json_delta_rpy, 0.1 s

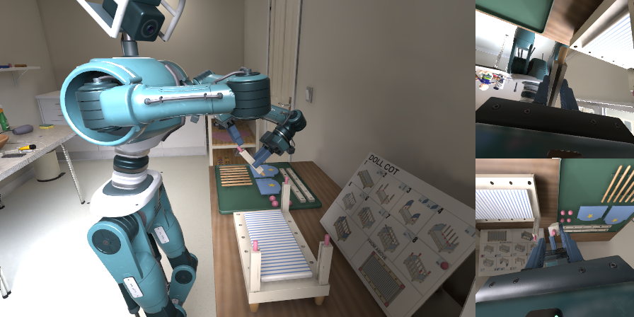R 322 61 1095, 44 12 -89, -37 93 -5, 36. L 380 80 1007, -69 -32 -65, 37 -93 6, 21. Base. Camera 360 -794 1352, -4 94 -35, 100 4 0

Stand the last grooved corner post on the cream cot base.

{"right": {"position": {"x": 3.9, "y": 1.4, "z": -8.0}}, "left": {"grip": 0.00}}
